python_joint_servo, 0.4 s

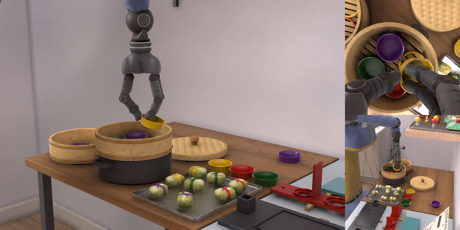R joints 118 49 -121 128 -72 8 -149, 608 -274 178, 1 -1 -100, 69 -72 1, 3, tips 0 -13 176, 15 12 178, -15 13 178. Torso joints 668. Base. Camera -119 -1376 471, 59 78 -22, 80 -60 -1
arm.servo_j([2.067, 0.856, -2.114, 2.226, -1.262, 0.141, -2.604])
arm.gripper.move(0.003)
arm.move_thumb(0.000, -0.013, 0.176)
arm.move_index(0.015, 0.012, 0.178)
arm.move_middle(-0.015, 0.013, 0.178)
torso.move(0.668)
base.move(0.000, 0.000, 0.000)

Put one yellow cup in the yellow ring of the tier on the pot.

arm.servo_j([2.057, 0.860, -2.118, 2.228, -1.255, 0.132, -2.688])
arm.gripper.move(0.000)
arm.move_thumb(0.000, -0.005, 0.173)
arm.move_index(0.015, 0.003, 0.174)
arm.move_middle(-0.015, 0.004, 0.174)
torso.move(0.669)
